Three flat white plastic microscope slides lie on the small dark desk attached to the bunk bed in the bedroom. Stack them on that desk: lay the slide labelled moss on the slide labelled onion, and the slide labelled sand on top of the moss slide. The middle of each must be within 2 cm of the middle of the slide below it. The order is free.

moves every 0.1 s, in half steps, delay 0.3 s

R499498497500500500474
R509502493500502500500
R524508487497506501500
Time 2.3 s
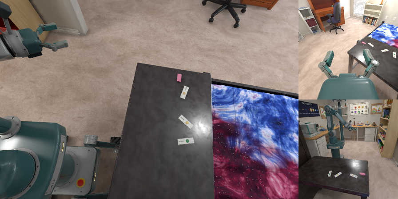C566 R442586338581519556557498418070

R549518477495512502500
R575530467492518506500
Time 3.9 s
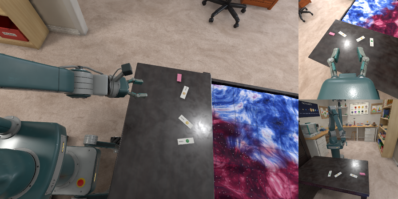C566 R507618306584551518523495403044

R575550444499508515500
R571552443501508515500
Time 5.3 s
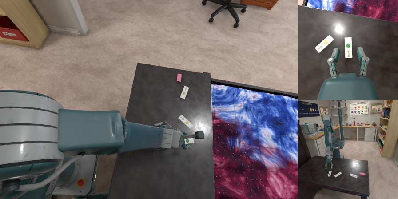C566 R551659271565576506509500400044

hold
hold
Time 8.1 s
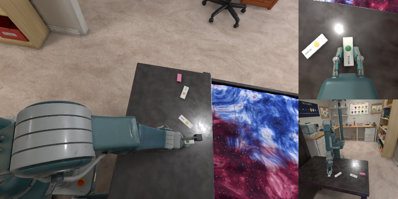C566 R554671271565576506509500400025

R497466501499502496500
R497460503501506496500
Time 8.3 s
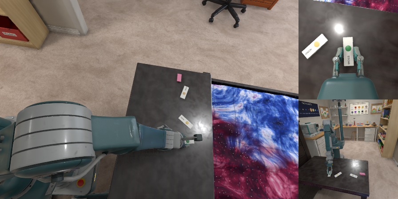C566 R554671271565576506509500400025

R499462504501508496500
R500468506499510497500
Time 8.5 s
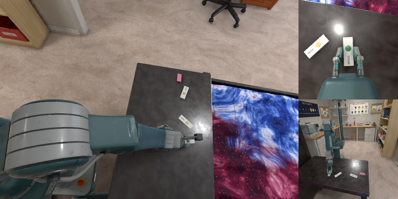C566 R554667272566575505508500400025

R498476512498510499500
R498482518500510500500
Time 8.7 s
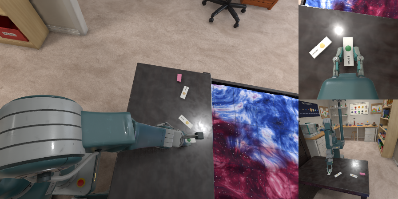C566 R554663272567574504505500400025

R497488520501508503500
R497496520501506504500
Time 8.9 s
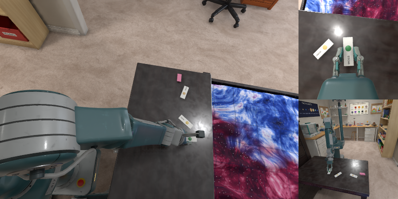C566 R554661274568574501501500400025

R497500516501504503500
R496500511501504503500
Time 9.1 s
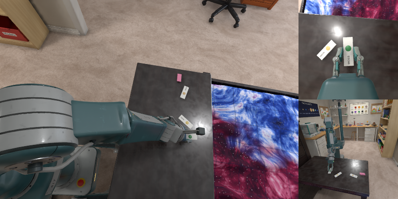C566 R554660276567574499498500400025

R497498508
R499498504500500500500
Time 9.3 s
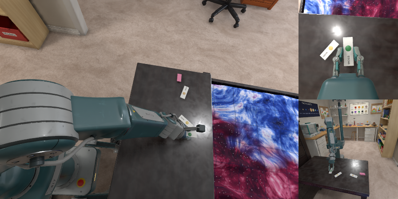C566 R554660278566575498496500400025

hold
hold
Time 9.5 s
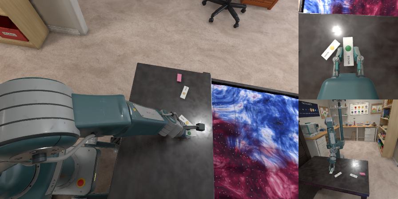C566 R553661279565576497495500400025

hold
hold
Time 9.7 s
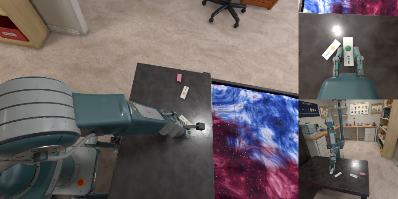C566 R554661280565576497496500400025

R500502517
R506508538
R508516554
R509524558
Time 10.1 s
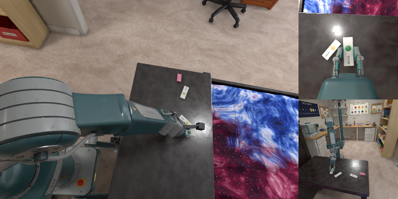C566 R554661280565576497496500400025

R507526545
R504524529
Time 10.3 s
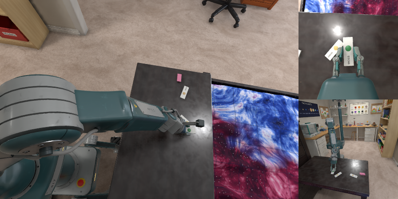C566 R555663285565576497496500400025

R500516513
R499510504
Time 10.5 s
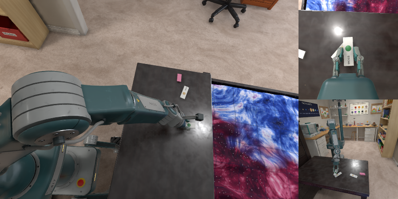C566 R556666292565576497496500400025

hold
R499498497
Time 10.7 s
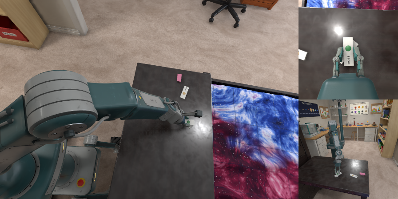C566 R556669294565576497496500400025

hold
hold
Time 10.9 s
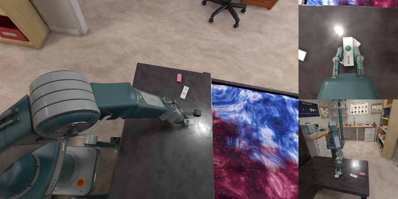C566 R557670295565576497496500400025

hold
R497498497498500499519
hold
R498498499
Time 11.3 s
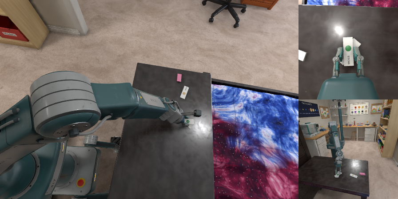C566 R557670295565576497496500400025

hold
hold
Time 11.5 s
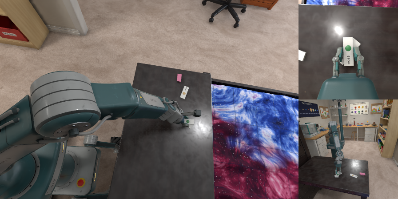C566 R556670294565575497496499400037

hold
R497484501503500499500
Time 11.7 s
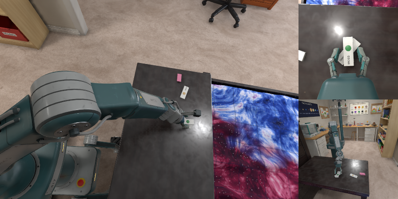C566 R556670295566575497496499400044

R498464506503496497500
R499454515503486497500
R500458523502474501500
